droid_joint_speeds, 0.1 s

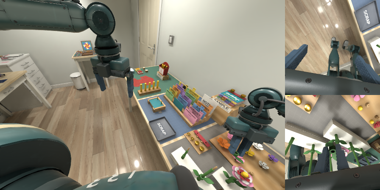R joints 99 54 -105 108 -71 95 -129, 365 -245 173, -36 -2 -93, 3 -100 1, 16. L joints -29 130 51 119 127 -85 54, 353 222 341, 0 0 -100, 0 -100 0, 110. Torso joints 429. Base. Camera 110 29 550, 74 27 -62, 34 -94 0

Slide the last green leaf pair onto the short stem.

[-0.03, -0.40, 0.09, 0.04, -0.04, 0.09, -0.27, 0.87, 0.00, 0.00, 0.00, 0.00, 0.00, 0.00, 0.00, 0.00, 0.000, 0.000, 0.000, 0.00]
